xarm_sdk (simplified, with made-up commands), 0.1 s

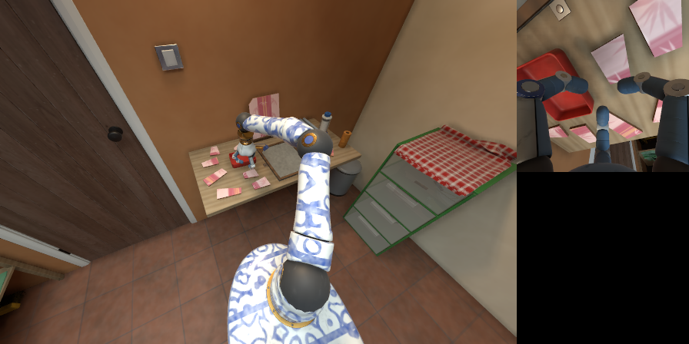R 633 -24 872, 6 -1 -100, -61 79 -5, 41, tips 0 -29 132, 25 14 132, -25 14 132. Base. Camera 15 126 1498, 64 -22 -74, -32 -95 0
arm.set_servo_cartesian([633.3, -23.8, 872.1, -177.2, 2.3, -142.1])
arm.set_gripper_position(243)
arm.move_thumb(0.0, -28.6, 132.4)
arm.move_index(24.6, 13.9, 132.1)
arm.move_middle(-24.6, 13.9, 132.1)
base.move(0.0, 0.0, 0.0)

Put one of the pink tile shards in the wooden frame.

arm.set_servo_cartesian([633.5, -24.1, 857.8, -179.7, -1.1, -142.1])
arm.set_gripper_position(245)
arm.move_thumb(0.0, -28.4, 132.3)
arm.move_index(25.2, 14.2, 132.4)
arm.move_middle(-25.2, 14.2, 132.4)
